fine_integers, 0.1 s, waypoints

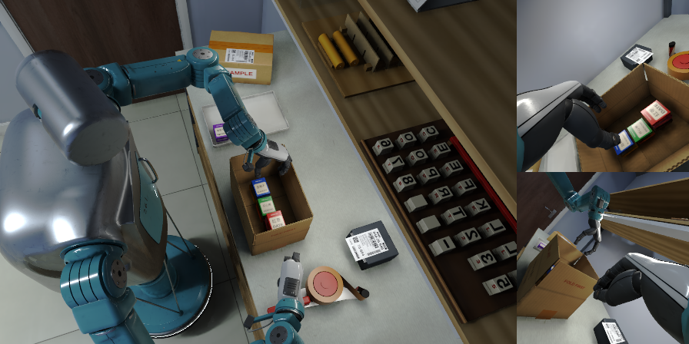R 462 -235 231, 24 52 -82, 35 74 57, 0, tips 15 41 124, 21 51 126, 5 49 125. L 476 34 240, -11 -10 -99, -99 -7 12, 57, tips 15 -11 125, 21 -82 125, 4 -82 125. Base. Camera 292 -456 1161, 14 47 -87, 98 -22 4
46208,-23457,23147,6296,28110,8818,0,1484,4088,12418,2126,5098,12555,466,4917,12510,47630,3426,24009,21962,-20316,-221,5654,1455,-1061,12459,2086,-8190,12547,407,-8239,12536,0,0,0

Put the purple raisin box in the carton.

46226,-23444,23189,6449,28115,8670,0,1516,4293,12301,2101,4851,12502,389,4809,12459,46002,16310,23256,21882,-20217,-439,5663,1459,-1071,12461,2082,-8209,12547,410,-8252,12536,-8,26,-5
